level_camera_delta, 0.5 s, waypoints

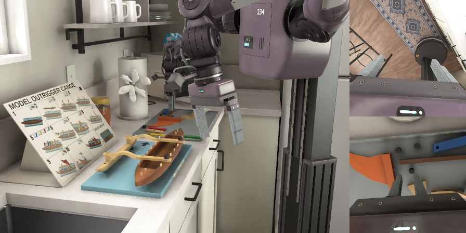R -15 427 1849, 0 100 0, 24 0 97, 25. L 100 253 823, 21 98 -5, -52 16 84, 110. Base. Camera 487, 0 25 97, 100 0 0

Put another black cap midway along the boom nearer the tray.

R501516511500501500500 L500500500 B500500500
